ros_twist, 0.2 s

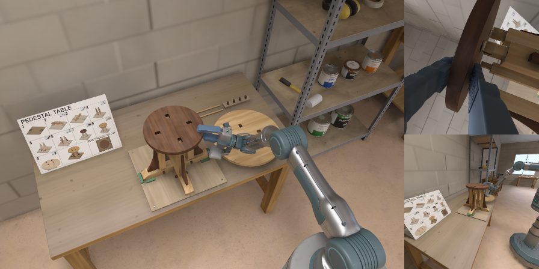R 789 149 1041, 50 83 24, 12 21 -97, 23. Base. Camera -60 577 2247, 54 -29 -79, -45 -89 2

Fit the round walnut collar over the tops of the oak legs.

twist: {linear: {x: 0.001, y: 0.001, z: -0.037}, angular: {x: 0.00, y: 0.00, z: 0.00}}
gripper: {position: 0.000}
cmd_vel: {linear: {x: 0.000, y: 0.000}, angular: {z: 0.00}}
